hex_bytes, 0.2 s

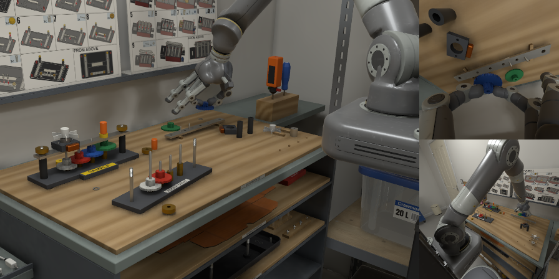R -4 396 1536, -24 92 33, -88 -6 -46, 15, tips 0 -22 158, 30 110 168, 0 16 160, -30 110 168. Base. Camera 1375, 1 32 95, 100 -4 0

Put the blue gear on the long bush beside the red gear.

9F29A16CB8657F18E7FF58008008008007EA80E8008008008007FF7FF800800800
